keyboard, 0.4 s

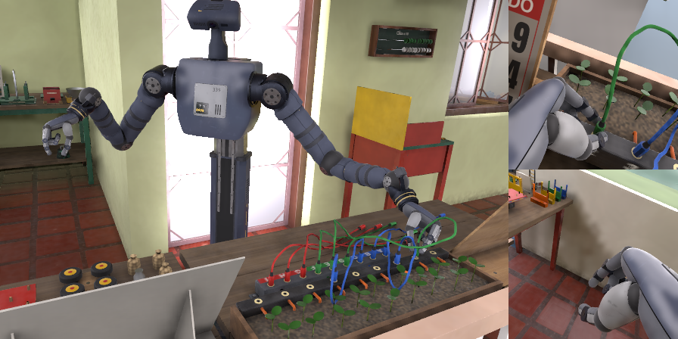R -629 397 1269, 5 92 -39, -84 -17 -52, 15, tips 15 25 124, 15 68 126, 6 43 74, -10 40 66, -21 39 59. L 455 515 932, -36 64 -68, -88 1 48, 5, tips 16 -29 125, 18 -53 126, 6 -45 63, -10 -43 56, -22 -42 51. Base. Camera 611, 1 32 95, 100 -4 0

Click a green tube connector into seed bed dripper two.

R> x1 L> a2 f9 w1 i1 l3 x5 thumb 3 -20 -11 index 4 19 -13 middle 0 0 1
